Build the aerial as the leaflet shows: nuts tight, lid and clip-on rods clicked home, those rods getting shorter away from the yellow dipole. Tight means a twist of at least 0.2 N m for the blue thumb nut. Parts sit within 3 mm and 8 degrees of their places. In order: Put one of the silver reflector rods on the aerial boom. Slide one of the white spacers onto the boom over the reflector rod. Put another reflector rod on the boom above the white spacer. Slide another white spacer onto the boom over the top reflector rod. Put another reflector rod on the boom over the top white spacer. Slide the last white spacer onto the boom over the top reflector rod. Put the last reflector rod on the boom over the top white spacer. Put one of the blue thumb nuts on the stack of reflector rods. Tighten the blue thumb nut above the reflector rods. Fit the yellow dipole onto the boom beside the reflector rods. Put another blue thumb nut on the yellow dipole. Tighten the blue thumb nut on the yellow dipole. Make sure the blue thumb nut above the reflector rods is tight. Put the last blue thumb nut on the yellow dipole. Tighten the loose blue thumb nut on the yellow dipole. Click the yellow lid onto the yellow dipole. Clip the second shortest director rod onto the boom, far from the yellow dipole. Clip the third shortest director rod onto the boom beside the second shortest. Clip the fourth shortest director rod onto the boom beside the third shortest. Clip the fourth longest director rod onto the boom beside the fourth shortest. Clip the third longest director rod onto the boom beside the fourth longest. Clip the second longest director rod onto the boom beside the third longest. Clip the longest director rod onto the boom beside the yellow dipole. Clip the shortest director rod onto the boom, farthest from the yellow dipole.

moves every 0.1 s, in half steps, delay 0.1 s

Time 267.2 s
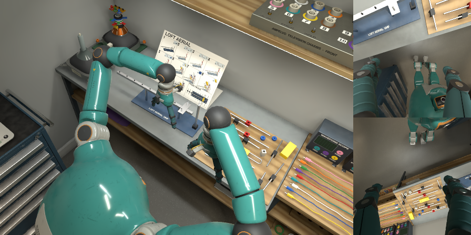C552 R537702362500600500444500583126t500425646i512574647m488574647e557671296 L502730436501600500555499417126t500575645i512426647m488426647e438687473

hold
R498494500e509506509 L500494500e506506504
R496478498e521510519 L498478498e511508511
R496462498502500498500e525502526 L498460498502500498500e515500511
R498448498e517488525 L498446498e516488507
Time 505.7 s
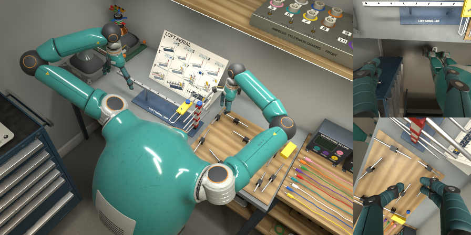C552 R575746461500600500496500600033t500475646i512524646m488524647e609695395 L450713470501600501580500440126t500575645i512426647m488426647e382672442

R563528492500462500500
R561528492500462500500
R561528492500462500500
R563528492502462500500
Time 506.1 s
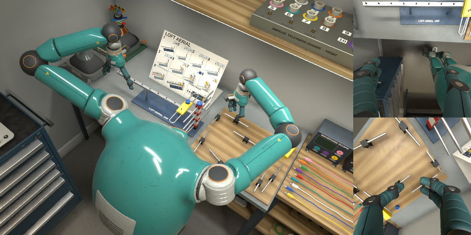C552 R588752459500600500467500595033t500475646i512524646m488524647e613698389 L450713470501600501580500440126t500575645i512426647m488426647e382672442

R561528492502462500500
R561526492500462498500
R561526492500462498500
R563528492500462500500
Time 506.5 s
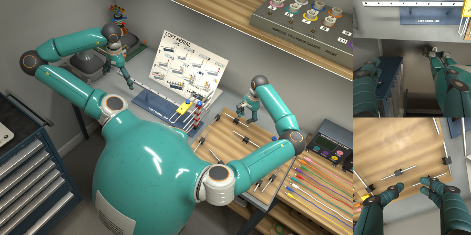C552 R602758457500600500442500581033t500475646i512524646m488524647e616702384 L450713470501600501580500440126t500575645i512426647m488426647e382672442

R561528492500462500500
R561528492500462500500
R561528492500462498500
R561528492500462498500
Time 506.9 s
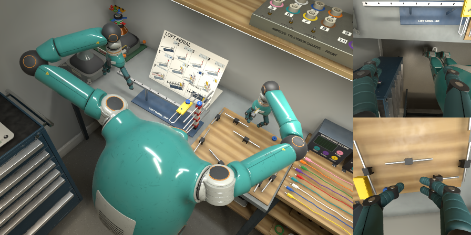C552 R615764455499600500422500562033t500475646i512524646m488524647e618705381 L450713470501600501580500440126t500575645i512426647m488426647e382672442

R561528490500462500500e502506492
R563528490502462500500
R563528492502462498500
R561530492500462498500
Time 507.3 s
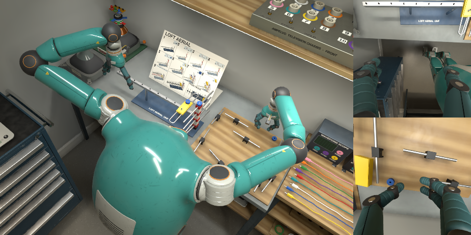C552 R629770453500600500407500537033t500475646i512524646m488524647e619707379 L450713470501600501580500440126t500575645i512426647m488426647e382672442

R559528492500462500500
R557524493500464500500
R551522493500468498500
R538518494500474498500
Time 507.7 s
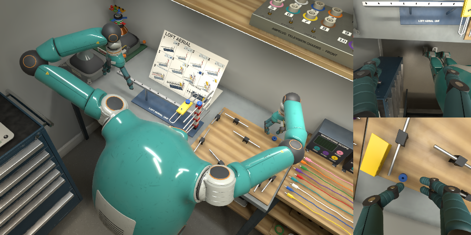C552 R641776452499600500401499511033t500475646i512524646m488524647e617711381 L450713470501600501580500440126t500575645i512426647m488426647e382672442

R526514496500482500500
R514506499500490500500
hold
hold
